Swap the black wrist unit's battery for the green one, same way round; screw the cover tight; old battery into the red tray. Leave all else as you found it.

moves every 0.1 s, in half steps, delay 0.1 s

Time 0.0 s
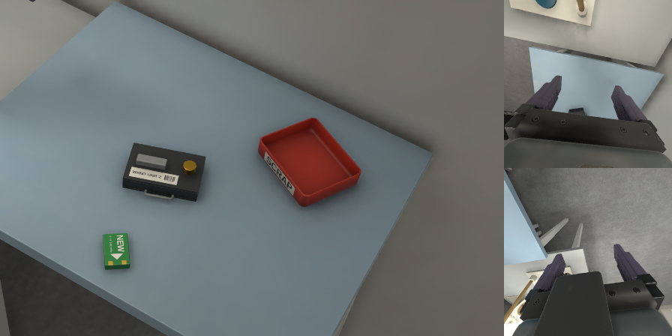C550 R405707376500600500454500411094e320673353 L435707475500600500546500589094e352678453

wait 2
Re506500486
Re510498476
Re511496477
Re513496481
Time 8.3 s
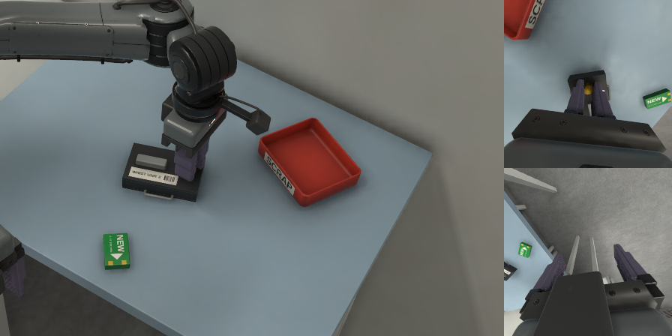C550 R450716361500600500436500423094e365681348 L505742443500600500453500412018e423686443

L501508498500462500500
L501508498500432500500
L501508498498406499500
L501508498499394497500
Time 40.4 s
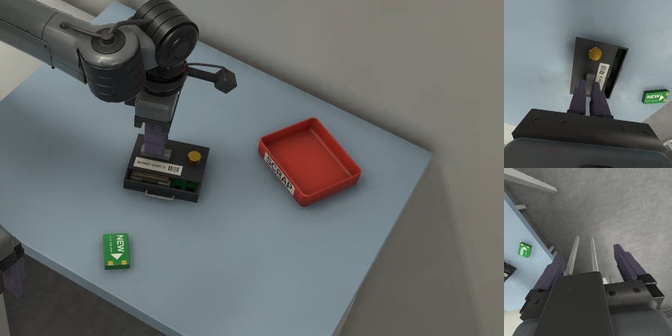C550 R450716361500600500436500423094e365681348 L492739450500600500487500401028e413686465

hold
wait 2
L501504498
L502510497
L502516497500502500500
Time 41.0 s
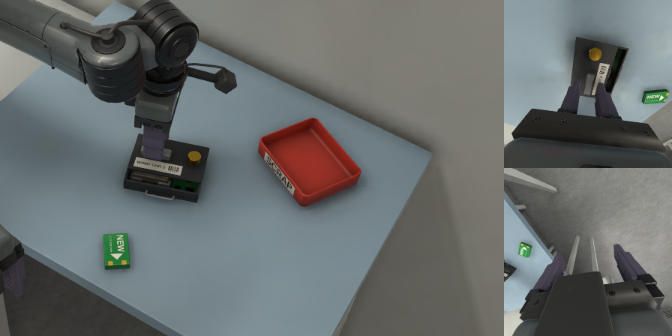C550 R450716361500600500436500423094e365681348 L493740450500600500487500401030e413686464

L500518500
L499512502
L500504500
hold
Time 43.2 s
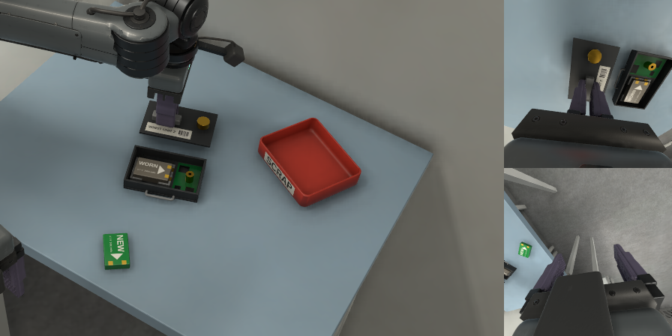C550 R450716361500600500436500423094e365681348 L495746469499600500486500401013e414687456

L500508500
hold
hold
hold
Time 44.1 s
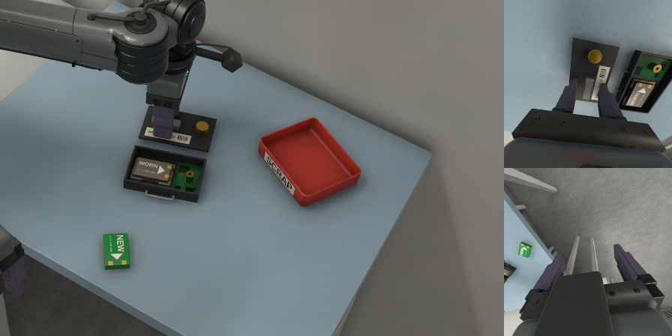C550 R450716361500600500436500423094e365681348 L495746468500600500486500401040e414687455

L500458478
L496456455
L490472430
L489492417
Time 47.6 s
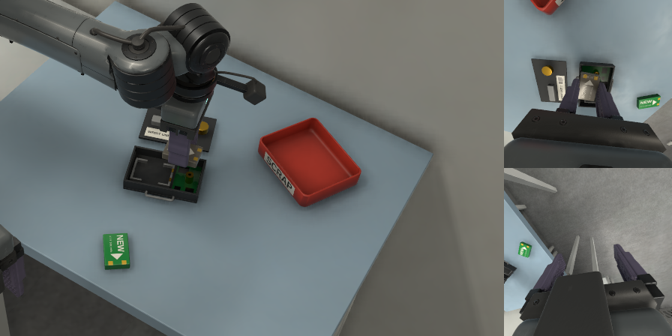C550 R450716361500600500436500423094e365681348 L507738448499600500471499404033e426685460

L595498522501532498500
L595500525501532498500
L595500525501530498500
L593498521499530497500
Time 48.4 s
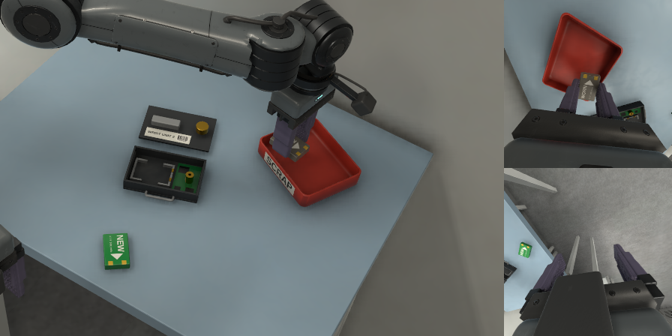C550 R450716361500600500436500423094e365681348 L545738457499600500434499425033e459672447

L523500505501508498500
hold
L502500501
hold
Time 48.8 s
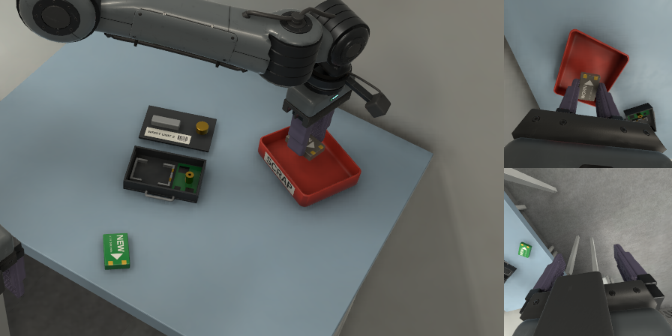C550 R450716361500600500436500423094e365681348 L548738458500600500431500428033e462671447

hold
L500512500
L499526497
L499536497
L501536498
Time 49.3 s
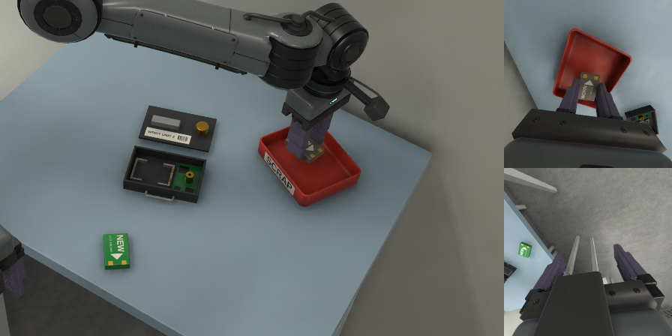C550 R450716361500600500436500423094e365681348 L548741457500600500431500428033e463670446

L500528500
L500518500500500500519
hold
hold
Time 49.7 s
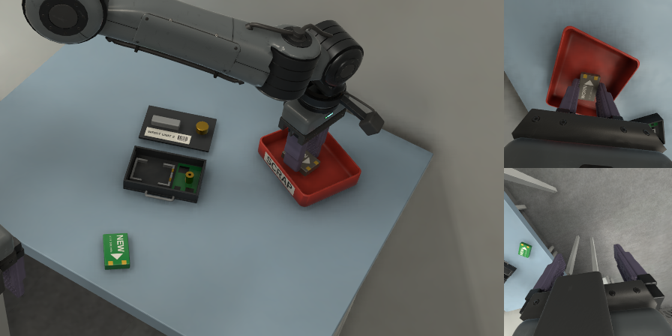C550 R450716361500600500436500423094e365681348 L548747457500600500431500428033e464669445

L500502500
hold
hold
hold
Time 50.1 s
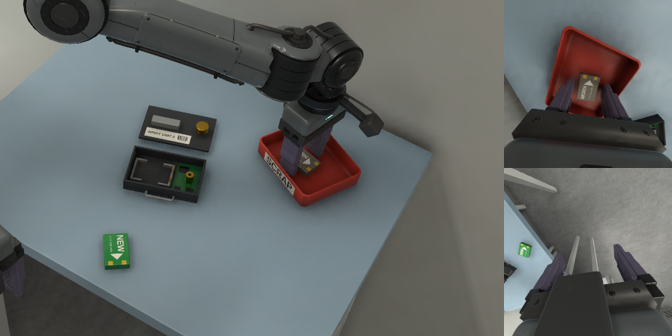C550 R450716361500600500436500423094e365681348 L548747457500600500431500428052e464669445

hold
L500484500
L497468498
L480458487500506500500
L459458472500512500500
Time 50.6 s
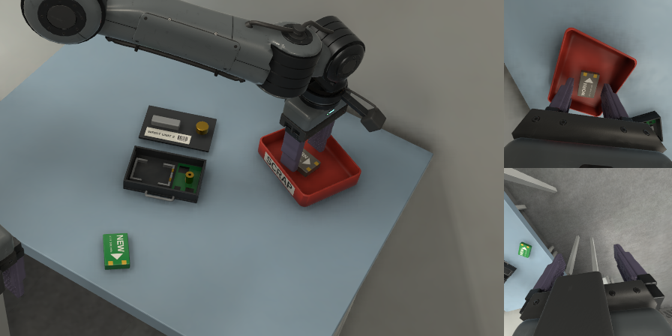C550 R450716361500600500436500423094e365681348 L547742457500600500431500428052e460672446

L435476454500518500500
L422494443499520502500
L417502440499522502500
L419502441499524502500
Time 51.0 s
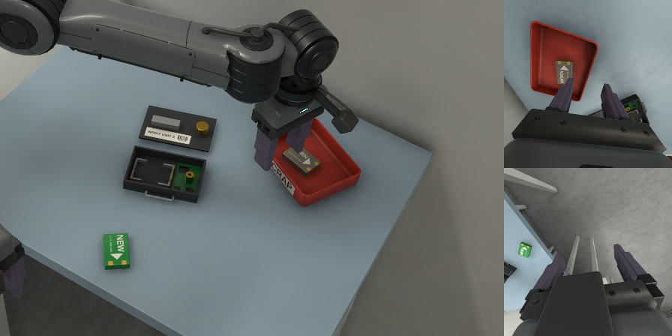C550 R450716361500600500436500423094e365681348 L533737446500600500421500438052e444681448

L419502441499524502500
L419502441500522500500e425522517
L417502440500522500500e429518519
L418500443499522502500e438512520
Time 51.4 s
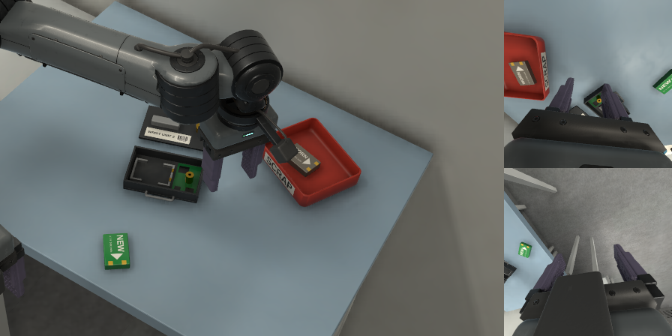C550 R450716361500600500436500423094e365681348 L515737434501600500412501453052e428686452

L420500442499522502500e445508520
L420500442499522502500e451504521
L422502443499522502500e456502522
L427502447500520500500e463500521
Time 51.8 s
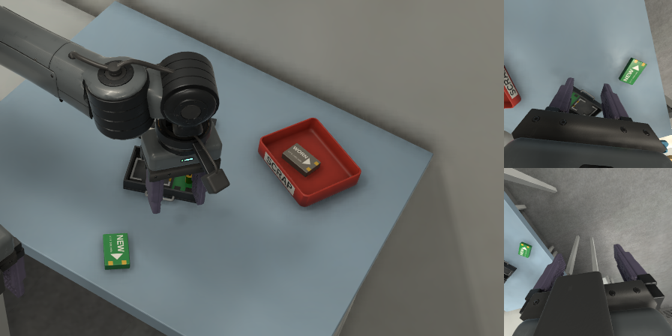C550 R450715361500600500436500423094e365681348 L497737421500600500405500469052e417687457

L438500456500518500500
L450500466499514502500
L467500477499510502500
L481500485
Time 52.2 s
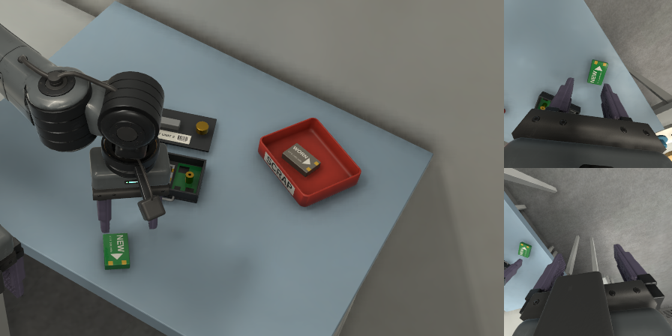C550 R450716361500600500436500423094e365681348 L484738412500600500402500481052e412686461

L493498493500502500500
hold
hold
hold
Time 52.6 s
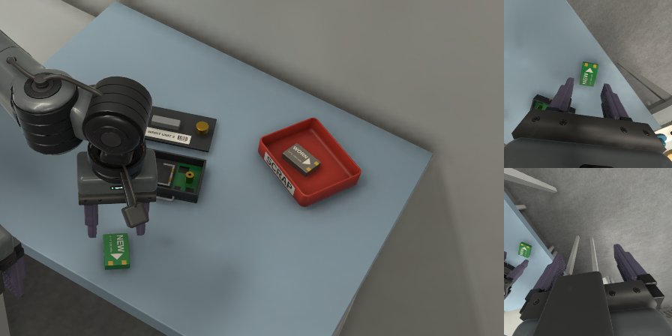C550 R450716361500600500436500423094e365681348 L483737410500600500401500483052e412686461

L500514496
L503526492
L502536489
L501542491500498500500
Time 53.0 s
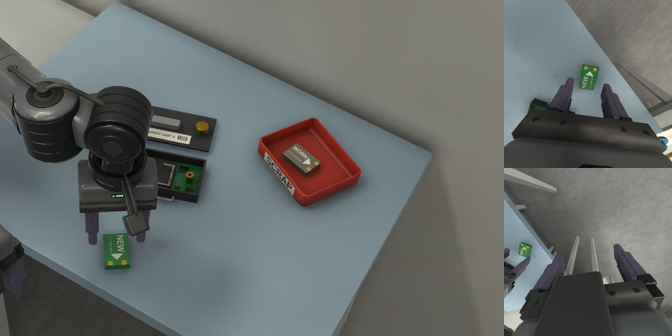C550 R450716361500600500436500423094e365681348 L483743409500600500401500483052e411687457

L499534494
L499522497
L502510501
hold
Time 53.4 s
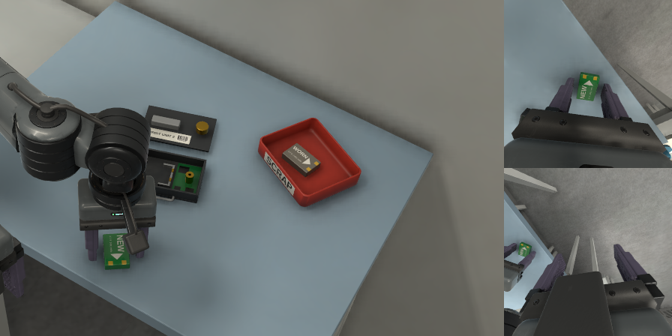C550 R450716361500600500436500423094e365681348 L483748408500600500402500482052e409687454

L500500500
L500500500500500500460
L500500500500500500460
L500500500500500500460
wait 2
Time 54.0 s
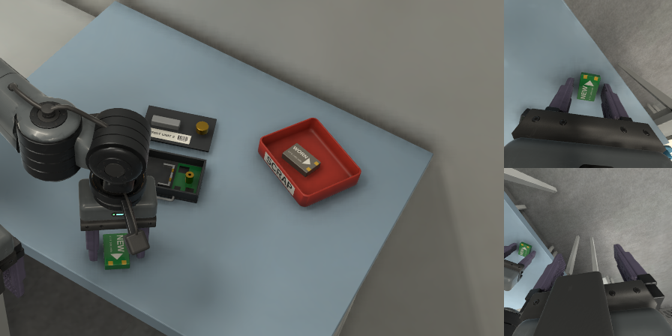C550 R450716361500600500436500423094e365681348 L483748408500600500402500482041e409687454

L500500500500500500460
hold
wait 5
L500482500
L501464506500496500500
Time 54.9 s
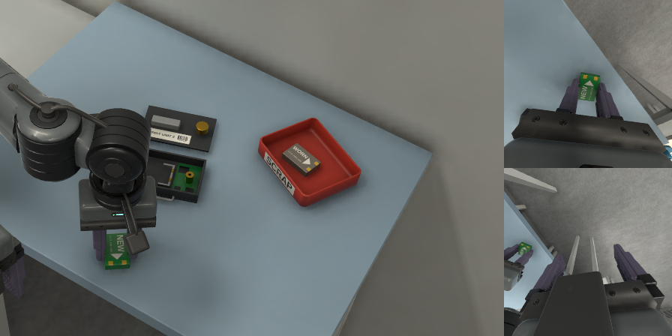C550 R450716361500600500436500423094e365681348 L483748408500600500402500482033e410687455

L508454529500472500500
L514452556500444500500
L520470581500420500500
L524490596500404500500
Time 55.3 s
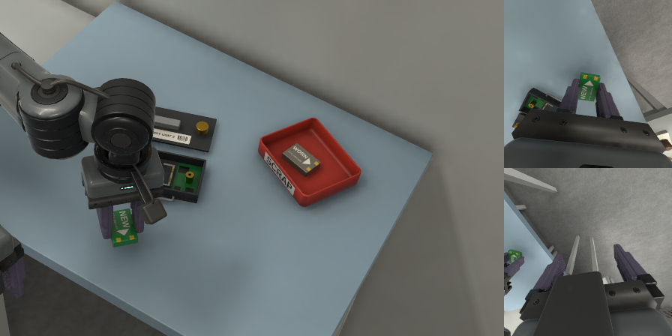C550 R450716361500600500436500423094e365681348 L485738417500600500411500454033e413686463

L525500599502402501500
L524502593502406501500
L522504578500420500500
L516510560500438500500
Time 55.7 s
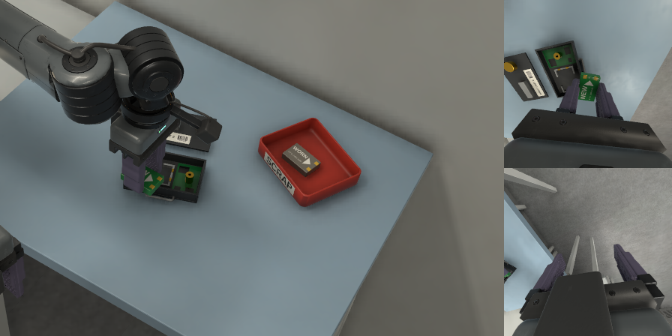C550 R450716361500600500436500423094e365681348 L491738438500600500465500406033e413686466

L509516534502464501500
L504518512502488501500
L501512503
L498504499500500500500
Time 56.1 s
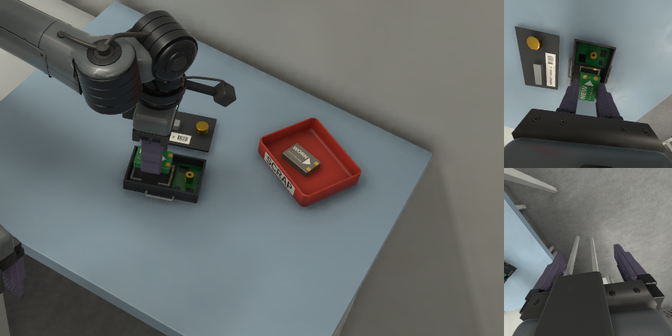C550 R450716361500600500436500423094e365681348 L492741444500600500487500401033e414686463

hold
hold
L502506501511500490500
L502514501521500482500
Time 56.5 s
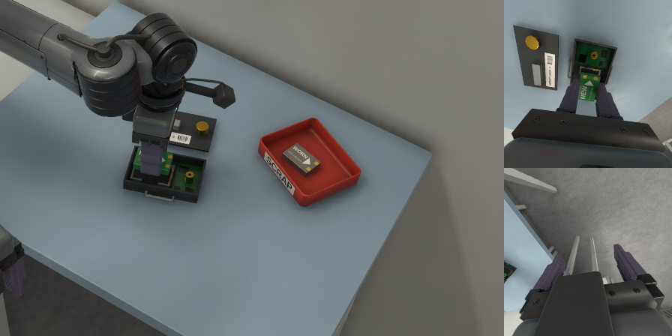C550 R450716361500600500436500423094e365681348 L492741444501600501488501401033e413686464

L499518502515500488500
L500518500
L499512497501500503500
L495506497500500507500
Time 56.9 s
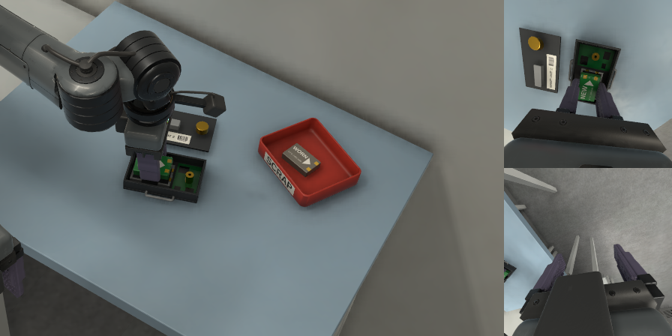C550 R450716361500600500436500423094e365681348 L492745444507599510488510401033e411686463

L496504500496500510500
L499504497489500510500
L500506496486500508500
L499510497488500504500
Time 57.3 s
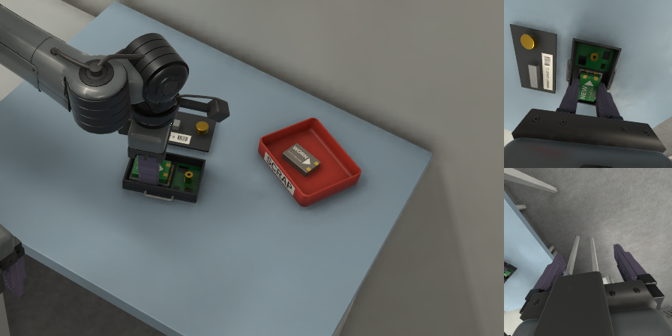C550 R450716361500600500436500423094e365681348 L492746444501600505488505401033e412687459

L497508501493500500500
hold
hold
hold
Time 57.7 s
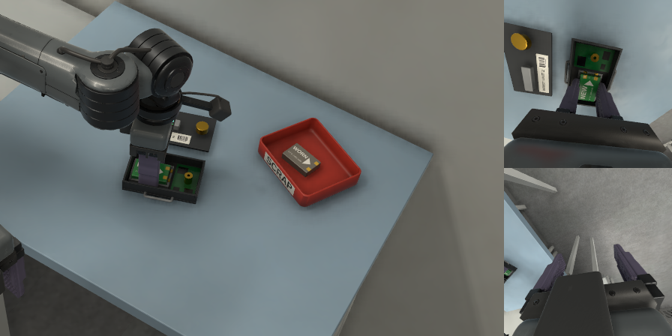C550 R450716361500600500436500423094e365681348 L492747444500600500487500401033e411687454

L500500500500500500510
L500498500500500500507
hold
hold
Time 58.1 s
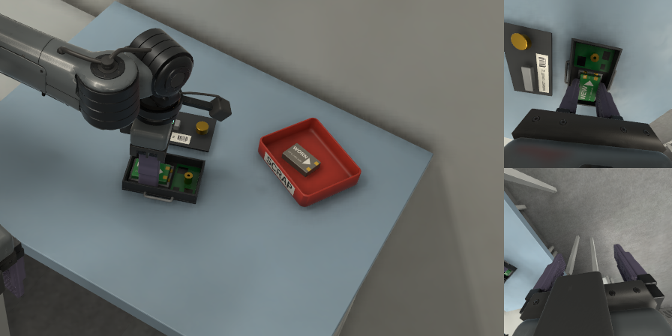C550 R450716361500600500436500423094e365681348 L492747444500600500487500401037e411687455

hold
hold
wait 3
L500484500
L501470506
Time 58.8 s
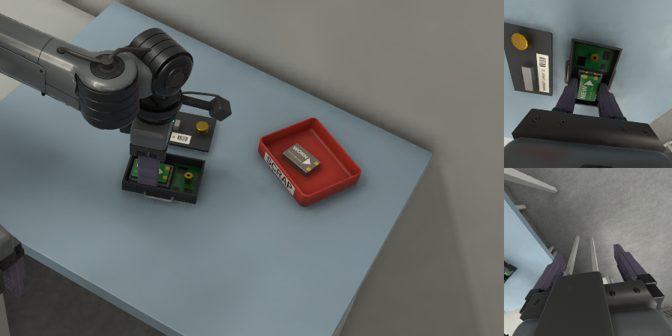C550 R450716361500600500436500423094e365681348 L492746444500600500487500401040e411687457

L503460528
L506458551
L510472573
L513490584
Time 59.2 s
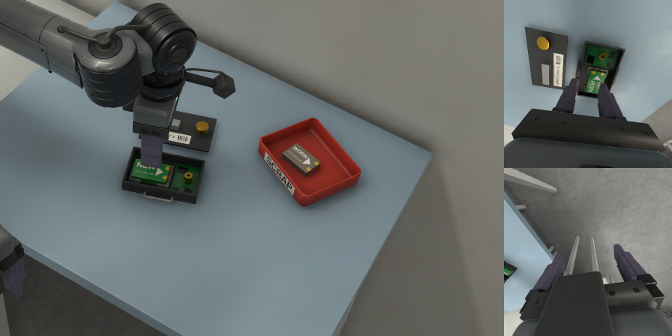C550 R450716361500600500436500423094e365681348 L493738452500600500487500401040e413685467

L509500575
L507502559
L504504538
L502508523
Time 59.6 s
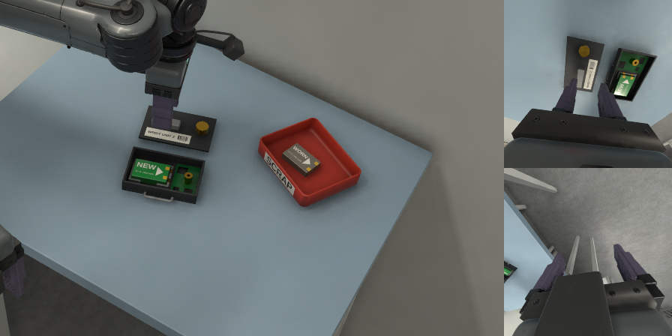C550 R450716361500600500436500423094e365681348 L495738467500600499487499401040e413686465

hold
hold
hold
hold
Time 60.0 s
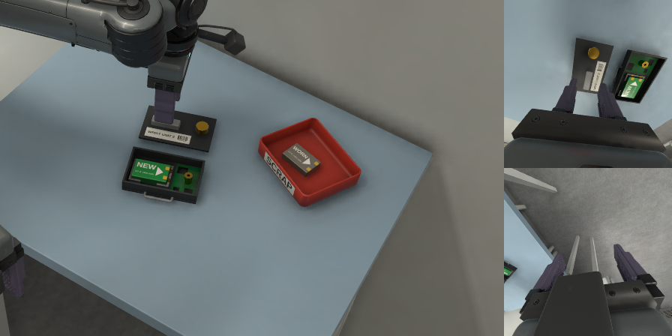C550 R450716361500600500436500423094e365681348 L495738469500600500487500401040e413686464

L500510500
L500520500
L501530498
L500534500
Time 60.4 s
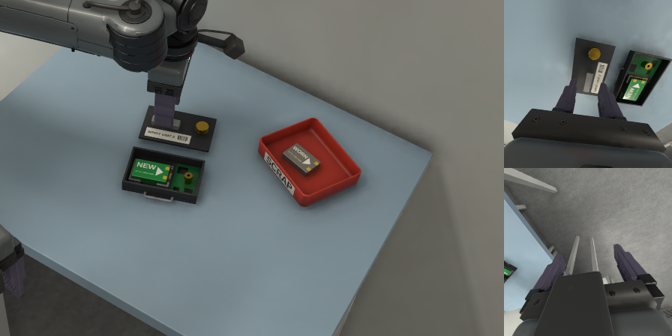C550 R450716361500600500436500423094e365681348 L495743469500600500487500401040e414687459

L498528499
L498516499502502501500
L500506500
hold
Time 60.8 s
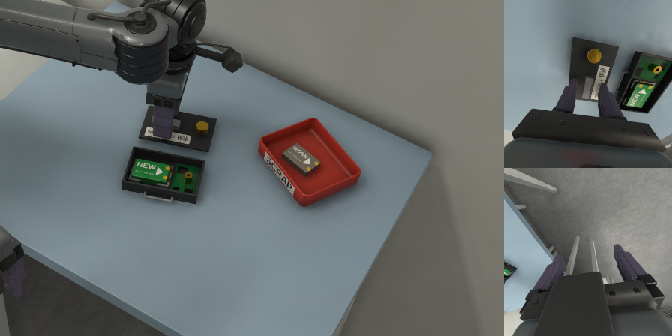C550 R450716361500600500436500423094e365681348 L495747468500600500487500401040e414687455

hold
L500500500500500500460
hold
hold
hold
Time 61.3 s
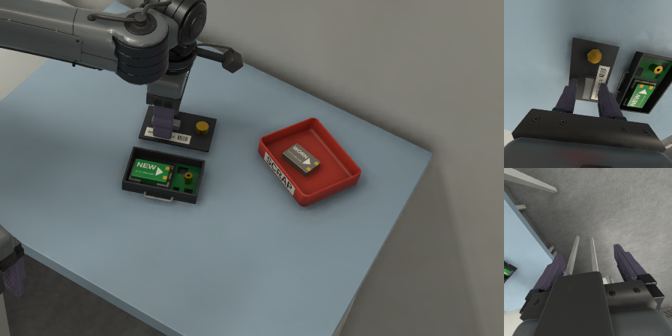C550 R450716361500600500436500423094e365681348 L495747469500600500487500401032e414687455

hold
hold
hold
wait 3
L502486501
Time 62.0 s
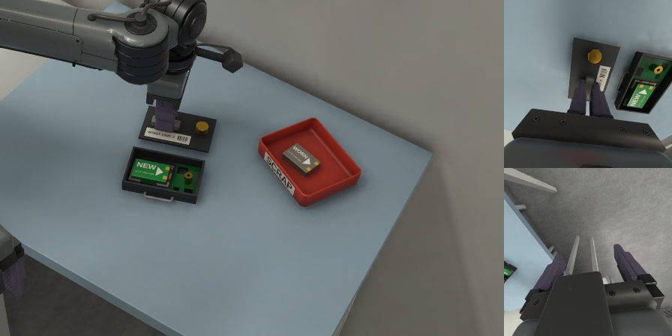C550 R450716361500600500436500423094e365681348 L495747469500600500487500401013e414687455

L500468496
L497456475
L491456447498498499500
L488474421
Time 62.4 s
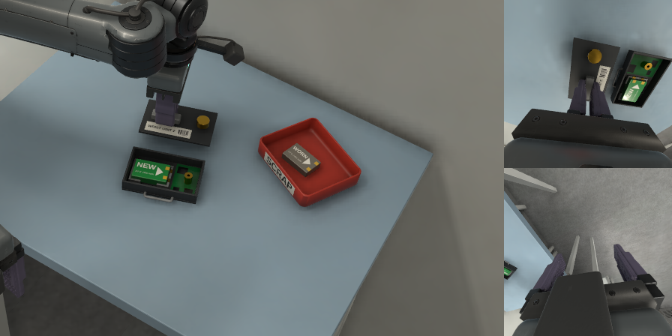C550 R450716361500600500436500423094e365681348 L494739465500600501487501401013e413686466

L488494412
L489502420499498502500
L491504440
L495508463
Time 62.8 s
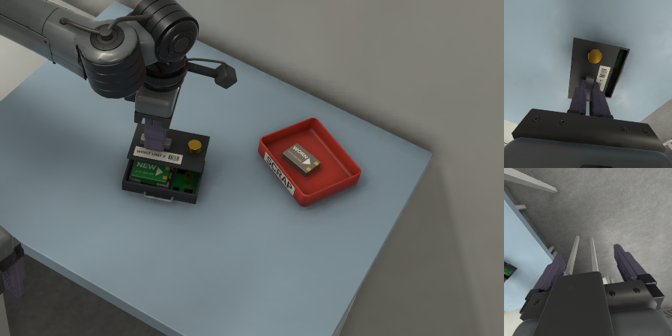C550 R450716361500600500436500423094e365681348 L492738447500600500488500401013e414685468

L497512482
L500508493
hold
hold
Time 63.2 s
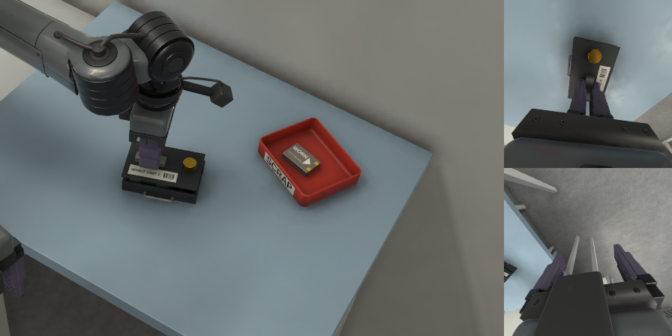C550 R450716361500600500436500423094e365681348 L491740443499600500488500401013e414686465

hold
L498504499
L498510499
L500510500
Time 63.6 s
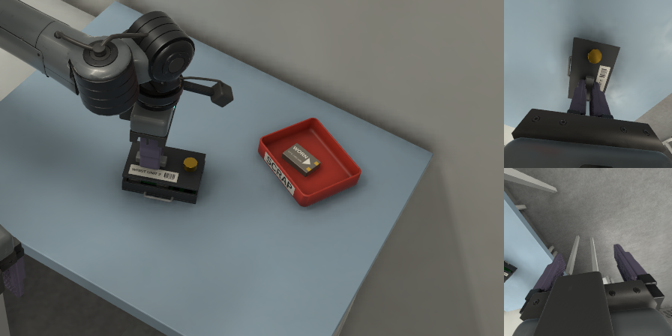C550 R450716361500600500436500423094e365681348 L491740444500600500488500401013e413686464

L500506500
hold
L500502500
hold
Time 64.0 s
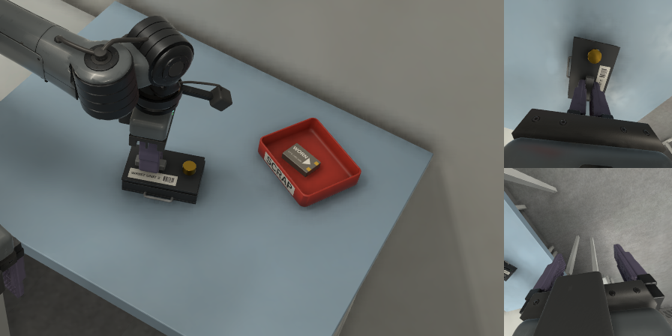C550 R450716361500600500436500423094e365681348 L491742444500600500488500401013e413686463

L500502500
hold
hold
L500504500
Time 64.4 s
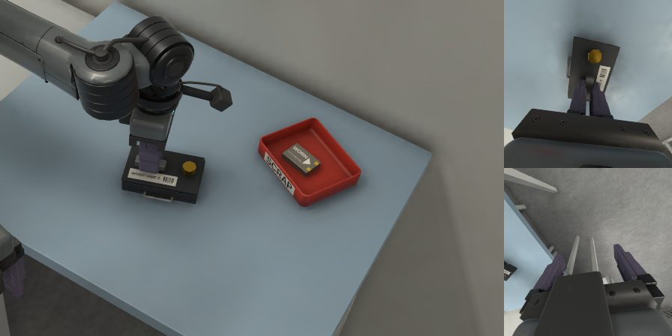C550 R450716361500600500436500423094e365681348 L491742443499600500488500401013e413686463

L500508500
hold
hold
L498500499
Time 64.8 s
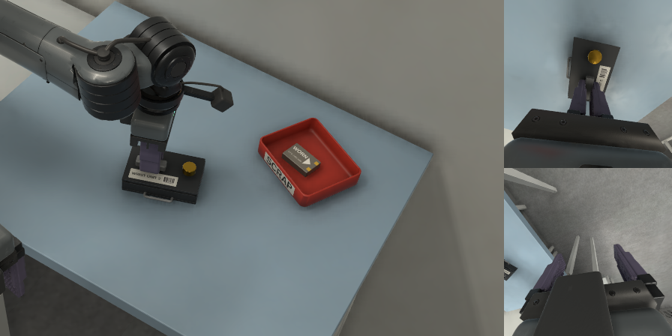C550 R450716361500600500436500423094e365681348 L491742444499600499488499401013e413686462

L498496499
L498492499
L502490501
hold
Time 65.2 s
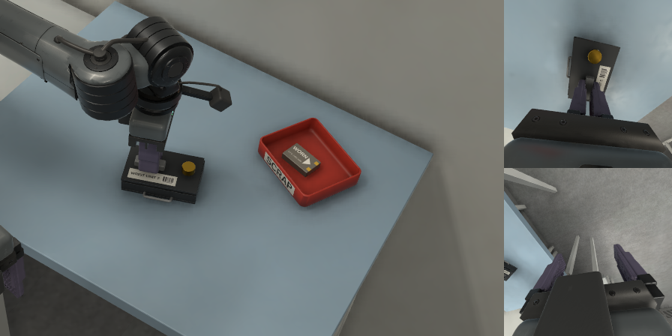C550 R450716361500600500436500423094e365681348 L491741443500600500488500401013e413686464

hold
hold
L500500500
L502502501
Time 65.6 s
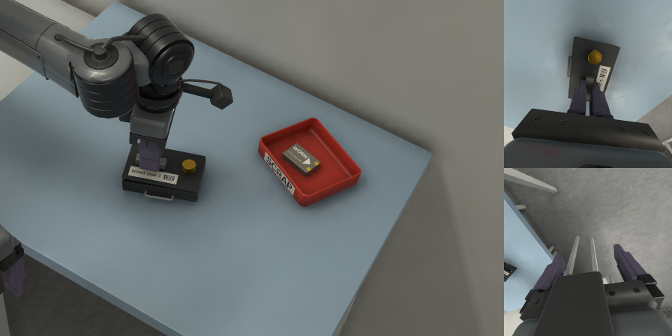C550 R450716361500600500436500423094e365681348 L491741444499600500488500401013e414686464

L502504501
L500504500
L500502500
L500502500
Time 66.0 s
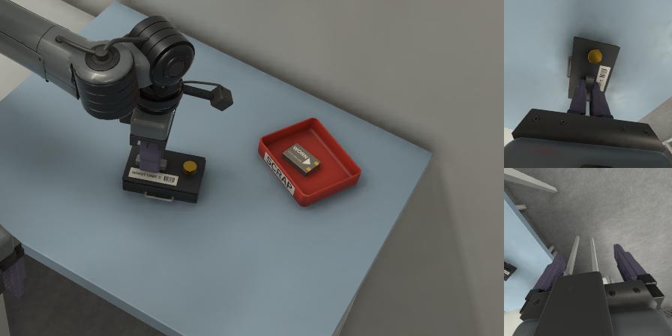C550 R450716361500600500436500423094e365681348 L491742444499600500488500401013e413686463

L500502500
L500502500
L500502500
hold
